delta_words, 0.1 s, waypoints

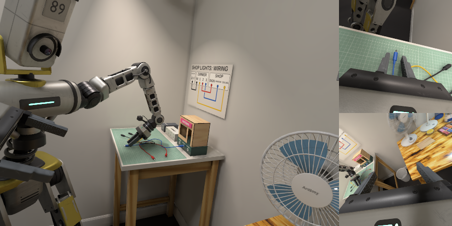R -206 166 338, 81 43 40, 27 32 -91, 110. L -186 415 1012, -68 68 -27, -37 0 93, 31. Base. Camera 1256, 2 21 98, 100 -9 0

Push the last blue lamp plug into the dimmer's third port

L left 6 down 5 near 2 B499500500
